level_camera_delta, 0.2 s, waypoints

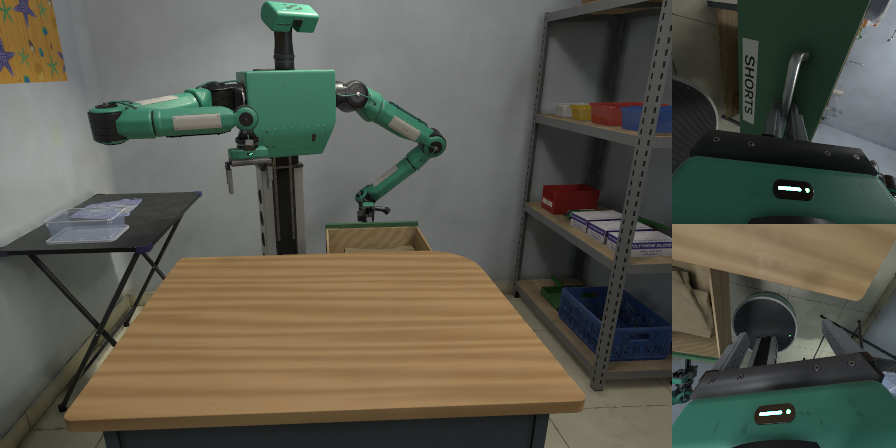R -267 338 1363, -1 100 0, -91 0 -41, 108. L 129 627 1758, 5 40 -92, 2 -92 -40, 12. Base. Camera 1347, -1 32 95, 100 2 0

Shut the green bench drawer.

R500500500 L500501493500500500488 B500500500
